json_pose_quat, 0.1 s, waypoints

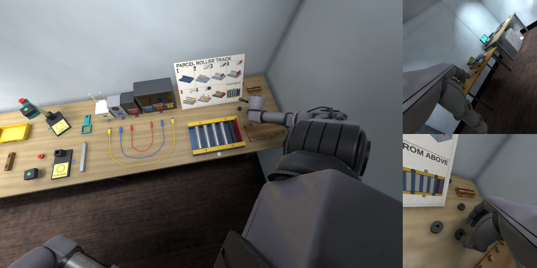R 176 -671 67, 0 1 -100, -7 -100 -1, 31, tips 15 24 124, 23 70 125, 5 70 126, -11 40 66, -27 38 59. L 436 495 297, -26 37 -89, 11 -91 -41, 96, tips 15 12 123, 26 -105 124, 5 -106 125, -16 -106 122, -40 -102 103. Base. Head -60 68. Camera 188 -49 924, 19 -32 -93, -87 -50 0
{"right": {"position": [0.176, -0.671, 0.067], "rotation": [0.003, -0.999, 0.036, 0.000], "gripper": 0.031, "thumb": [0.015, 0.024, 0.124], "index": [0.023, 0.070, 0.125], "middle": [0.005, 0.070, 0.126], "ring": [-0.011, 0.040, 0.066], "little": [-0.027, 0.038, 0.059]}, "left": {"position": [0.436, 0.495, 0.297], "rotation": [0.202, -0.969, -0.079, 0.117], "gripper": 0.096, "thumb": [0.015, 0.012, 0.123], "index": [0.026, -0.105, 0.124], "middle": [0.005, -0.106, 0.125], "ring": [-0.016, -0.106, 0.122], "little": [-0.040, -0.102, 0.103]}, "base": [0.000, 0.000, 0.000], "head": [-1.047, 1.186]}

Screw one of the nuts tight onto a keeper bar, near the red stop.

{"right": {"position": [0.174, -0.672, 0.052], "rotation": [0.001, -0.999, 0.039, 0.001], "thumb": [0.015, 0.024, 0.125], "middle": [0.005, 0.069, 0.126]}, "left": {"position": [0.436, 0.495, 0.296], "rotation": [0.200, -0.970, -0.079, 0.114]}, "head": [-1.041, 1.186]}
